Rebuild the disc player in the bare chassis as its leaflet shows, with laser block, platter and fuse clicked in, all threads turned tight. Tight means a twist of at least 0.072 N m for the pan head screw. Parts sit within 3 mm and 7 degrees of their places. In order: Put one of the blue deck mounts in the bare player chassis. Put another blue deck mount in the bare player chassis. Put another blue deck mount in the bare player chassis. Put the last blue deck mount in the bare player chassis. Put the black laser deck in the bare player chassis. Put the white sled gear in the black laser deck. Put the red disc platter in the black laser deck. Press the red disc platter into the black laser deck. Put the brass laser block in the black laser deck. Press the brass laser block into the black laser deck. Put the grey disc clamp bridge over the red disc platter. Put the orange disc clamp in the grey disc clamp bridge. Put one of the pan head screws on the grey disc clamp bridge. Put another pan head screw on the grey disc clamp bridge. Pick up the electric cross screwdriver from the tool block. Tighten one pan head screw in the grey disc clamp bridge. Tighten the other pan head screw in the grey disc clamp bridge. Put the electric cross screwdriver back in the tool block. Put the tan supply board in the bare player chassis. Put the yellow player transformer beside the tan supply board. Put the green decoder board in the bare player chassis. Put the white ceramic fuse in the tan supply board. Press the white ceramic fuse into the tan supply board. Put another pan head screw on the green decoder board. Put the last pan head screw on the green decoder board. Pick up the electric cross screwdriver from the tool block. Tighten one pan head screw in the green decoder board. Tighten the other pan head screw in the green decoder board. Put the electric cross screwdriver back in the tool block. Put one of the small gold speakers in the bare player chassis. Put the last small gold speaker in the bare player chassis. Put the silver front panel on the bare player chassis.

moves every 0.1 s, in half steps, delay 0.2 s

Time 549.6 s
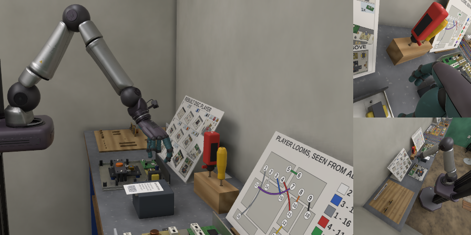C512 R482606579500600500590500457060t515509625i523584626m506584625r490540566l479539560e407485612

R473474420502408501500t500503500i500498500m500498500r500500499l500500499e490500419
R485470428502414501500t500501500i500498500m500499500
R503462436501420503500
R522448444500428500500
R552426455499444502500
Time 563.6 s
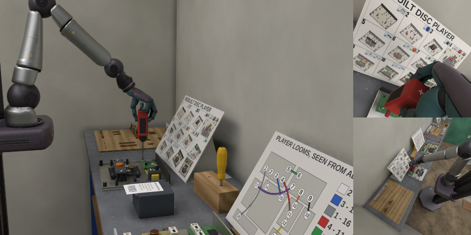C512 R467584643500600501599500510036t514520624i524570625m506571625r490543556l478542551e375474628

R497508497
hold
Rt509532490m499483494
hold
Rt514533490
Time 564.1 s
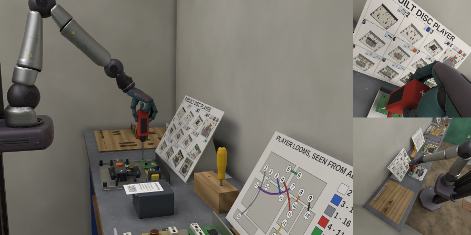C512 R467585643501600501599499511035t508520624i525569625m507572625r490543556l478542551e375474627

R499508496499502502500
R499506496t519534490i497488497
Rt522535489i497490497m498482494
hold
Rt524535489i497489497
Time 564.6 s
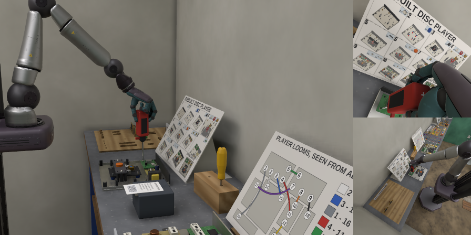C512 R467585643500600501599499513034t504520623i524566625m508572625r490543556l478542551e375474627

R499508496499498502500t525536489
R499506496499482502500e516498476
R499504496499468502500
R499504496499458502500e527498441
R499502497500454500500t523536488i498487496m497482494
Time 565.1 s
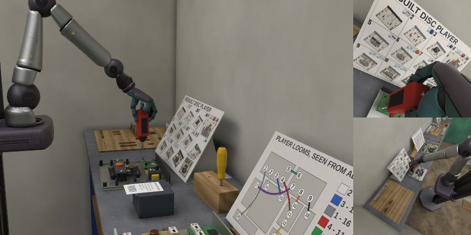C512 R467584643500600501598500522035t508519624i524567625m508571625r490543556l478542551e377473622

R498500499502452501500e526502450
R497498501502454501500t518536487i498485495m498484494
R497498501502460501500
R497496501503474499500i497483495m500487495
Rt508535488
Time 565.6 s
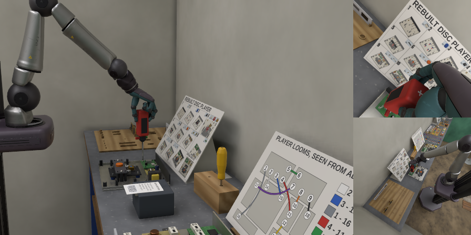C512 R467584643499600500585501553036t521519624i524570625m505569625r490543556l478542551e382473612

hold
R498496499500500500500t505534489i499482495
hold
Rt503534489
hold
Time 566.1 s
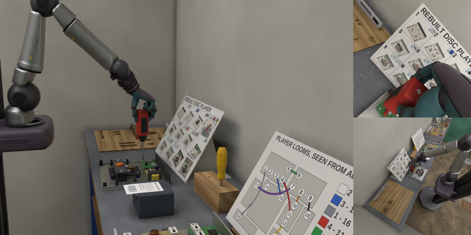C512 R467584643500600500581500558035t523519624i523571626m506569624r490543556l478542551e383473611

Rt502534489
hold
Rt501534489
hold
Rt500534489
hold
Rt499534489
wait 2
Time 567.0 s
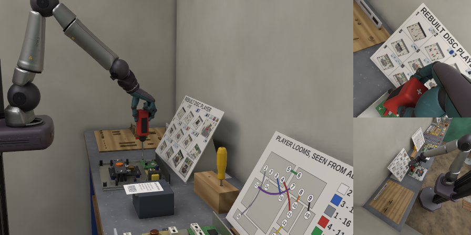C512 R467584643500600500582500558035t521519624i523571626m505569625r490543556l478542551e382473611

R498498499500498500500t499533489
R498500499500494500500
hold
R499498497
hold
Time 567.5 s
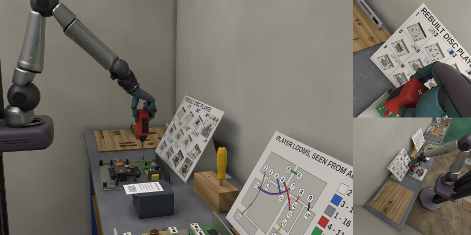C512 R467584643500600500581500559036t518520624i523571626m505570625r490543556l478542551e383473611

hold
R499488497
R499480497t500533489
R499480497
hold
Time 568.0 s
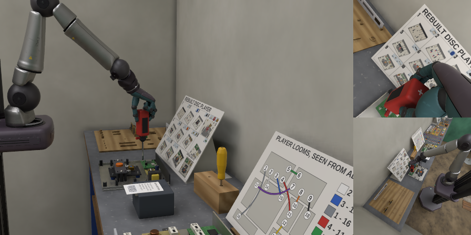C512 R467583643500600500580500559036t516520624i523571626m505570625r490543556l478542551e382473611

R496494499
hold
hold
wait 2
R499486497
R501472496
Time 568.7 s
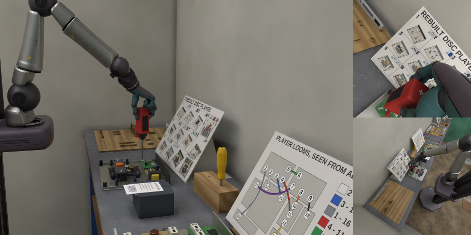C512 R466582643500600500580500560036t515520624i523571626m505571625r490543556l478542551e381473611

R510460488500508500500
R520454477500518500500
R537454457500534500500
R552458441501546498500
R559472432501556498500
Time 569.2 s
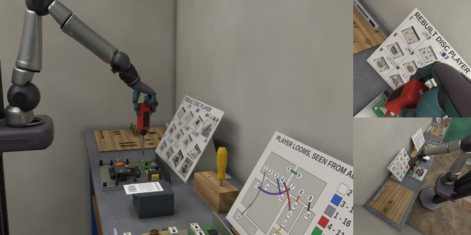C512 R470575639500600500587500550036t515520624i523571626m506571625r490543556l478542551e378472612

R554488433501558498500
R543508444501554498500t501533490m500485495
R532522458501546498500
R519534472501532498500
R509538484500518500500
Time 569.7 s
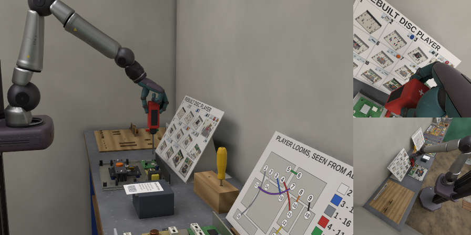C512 R480575628501600501599499516036t513520624i523570626m506571625r490543556l478542551e380473616

R502528492t504533489i499484495
hold
hold
hold
hold
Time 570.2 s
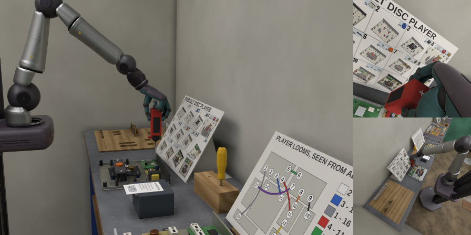C512 R481580627501600501599499510036t513520624i524570625m506571625r490543556l478542551e384474618

R498506499498500499500
R498512499497500497500t505533490i498484496m499484494
hold
hold
R499500497498500499500
hold
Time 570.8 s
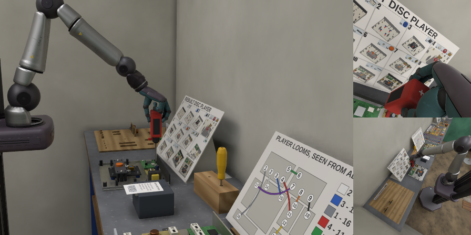C512 R481581627502600500599498510036t514520624i524570626m506571625r490543556l478542551e385475619

hold
Rt505533489i498483495
R498500499
R498506499
R498512499502500501500
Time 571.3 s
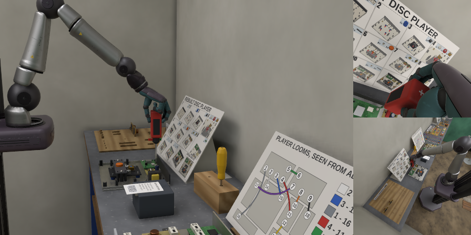C512 R481582627502600499599498510036t515520624i524570626m506571625r490543556l478542551e385475619

R497514497
R497516497
R497516497
R496518499
R496518499501500503500
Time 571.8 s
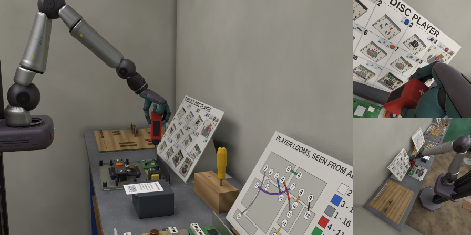C512 R481583627502600500599498510036t515520624i524570626m506571625r490543556l478542551e387475619

hold
hold
R496516501499500502500
hold
hold
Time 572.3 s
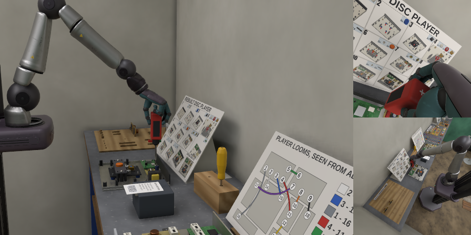C512 R481584627502600500599498510036t514519624i524570625m506571625r490543556l478542551e387475618

Rt506533490m500485495
hold
hold
hold
hold
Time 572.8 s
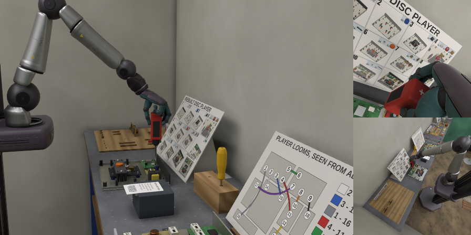C512 R482584627501600500599499510036t515519624i524570625m507570625r490543556l478542551e387475619

hold
hold
hold
hold
hold
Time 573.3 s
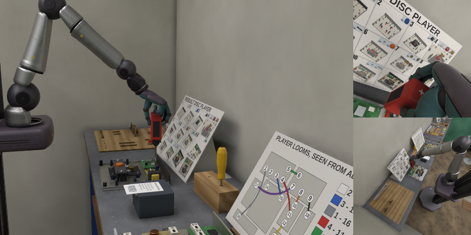C512 R481584627501600500599499510036t515519624i524570625m507570625r490543556l478542551e387475619

hold
hold
hold
hold
hold
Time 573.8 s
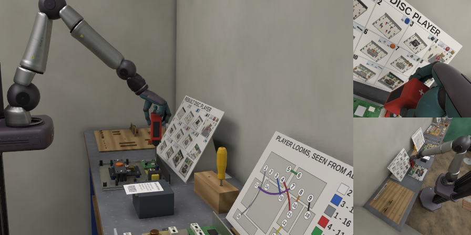C512 R481584627501600500599499510036t515519624i524570625m507570625r490543556l478542551e387475619

hold
hold
hold
hold
hold
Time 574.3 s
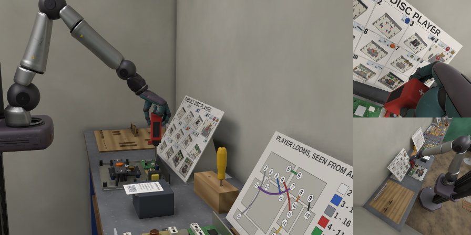C512 R481584627501600500599499510036t516519624i524570625m507570625r490543556l478542551e387475619

hold
hold
hold
Rt511533490m498483494
hold
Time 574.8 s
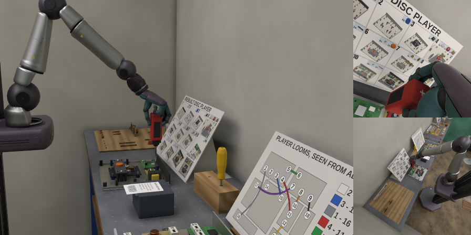C512 R481585627501600500599499511035t509520623i525569625m507572625r490543556l478542551e387475618

Rt514534490i497485496
hold
hold
R496508499499484502500t514534489
R496504499499468502500
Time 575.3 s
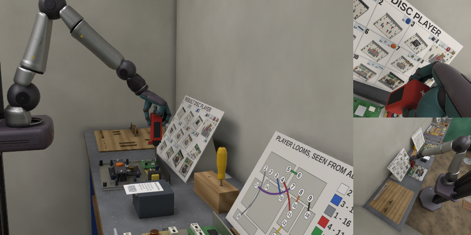C512 R481585627501600500599499511036t512520624i524569625m506572625r490543556l478542551e387475618

R496502499502456501500
R496500499502458501500e513506431
R498498499503472499500
hold
Rt517535489
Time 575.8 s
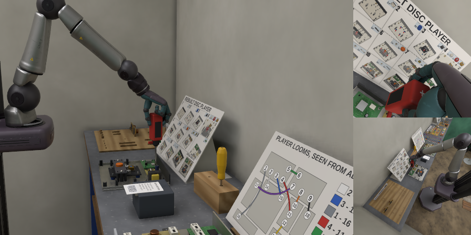C512 R481584627501600500593499536036t510519624i524568625m507572625r490543556l478542551e390476606

R499500497500502500500
Rt520535489
hold
hold
hold
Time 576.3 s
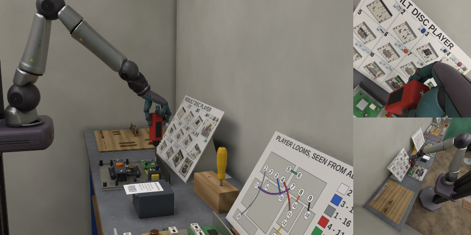C512 R481584627501600500592499538036t515519624i524569626m506571625r490543556l478542551e390476605

hold
Rt507534489i497482495m499486495
hold
Rt503534489m500487495
hold
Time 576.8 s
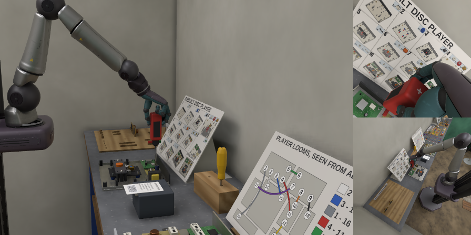C512 R481584627501600500593499538035t522520624i522571626m505569625r490543556l478542551e390476605

Rt502534489m500488495
hold
Rt501534489i499482495
hold
hold
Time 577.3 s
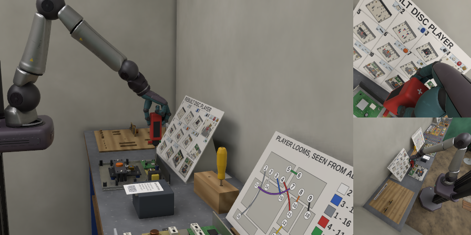C512 R481584627501600500593499537036t520520624i523571626m505569625r490543556l478542551e390476605

R499500497500498500500t502533489m500486495
R499500497500496500500
R499500497502496501500
hold
Rt503533489
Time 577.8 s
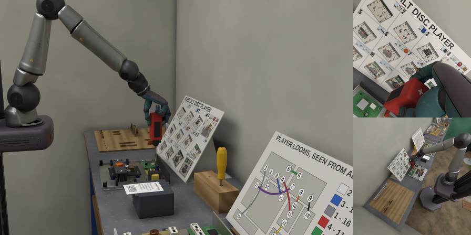C512 R481584627501600500592499539036t517520624i523571626m506570625r490543556l478542551e390476605

hold
hold
hold
hold
R498500499500508500500
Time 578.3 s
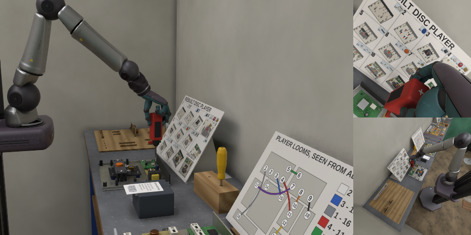C512 R481584627501600501592499540036t515520624i523571626m506571625r490543556l478542551e390476604

R498500499498514499500
R496500499498514499500
R496500499500510500500
hold
hold
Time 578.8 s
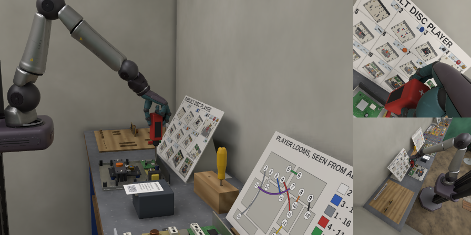C512 R481584627501600500594499534036t514520624i523570626m506572625r490543556l478542551e389476607

hold
R499490497
R499482497
R499482497
R499482497
hold
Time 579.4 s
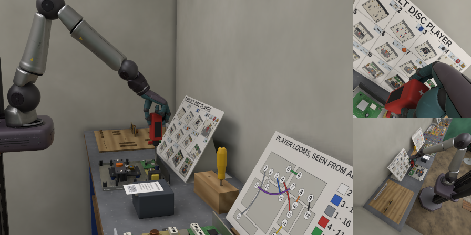C512 R481584627500600500594500534036t514520624i523570626m506572626r490543556l478542551e389476607

hold
hold
hold
R499494497500506500500t507533489m499483493
R499500497500510500500
R498504499500512500500
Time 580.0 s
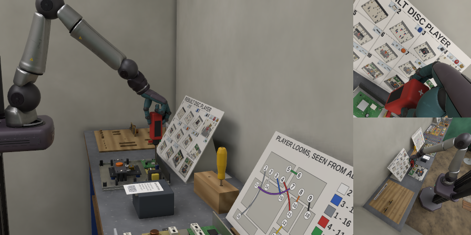C512 R481583627501600500594499533036t514520624i523570626m506572626r490543556l478542551e388475607

R496506499500512500500
R497502497500510500500
Rt510533489i498483495
R497500497
hold
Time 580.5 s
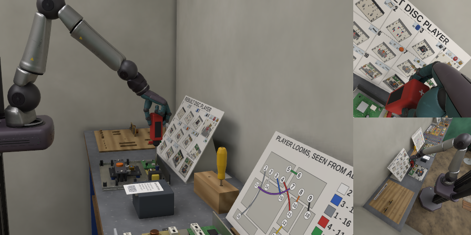C512 R481584627501600500596499528036t512520624i524570626m506572625r490543556l478542551e389475609

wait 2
R496490499
R496484499t512533489
R497482497
hold
R499484497
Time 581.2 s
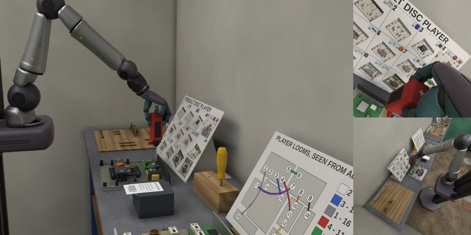C512 R481584627501600500596499528036t513520624i524570626m506572625r490543556l478542551e388475609

hold
hold
hold
R498494499500508500500
R499500497500512500500
R499504497500514500500t512534489
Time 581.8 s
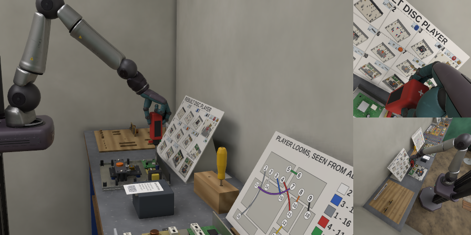C512 R481583627501600500596499527036t513520624i524570626m506572625r490543556l478542551e388475610

R497506497500514500500
hold
hold
Rt515533489m499481493
hold
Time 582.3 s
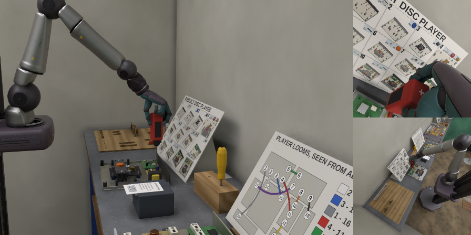C512 R481584627502600501598498521036t512520624i524570626m506572625r490543556l478542551e388475612

hold
R497492497499504502500
R497484497t516534488
R497482497
hold
hold
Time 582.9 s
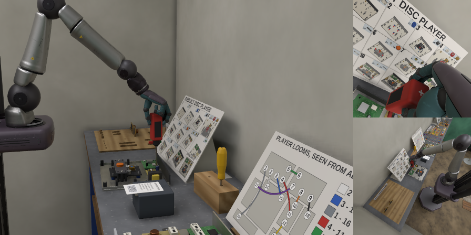C512 R481584627500600500598500521036t513520624i524570626m507572625r490543556l478542551e387475613

hold
hold
hold
R499494497500508500500t516534488m498482493
R499500497500512500500
R499504497500514500500
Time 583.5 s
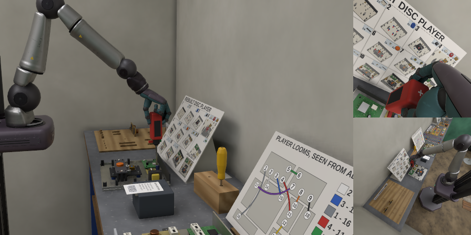C512 R481583627501600500598499521036t513520624i524570626m507572625r490543556l478542551e387475613

R497506497499516502500
R495504496
Rt517534488
hold
hold
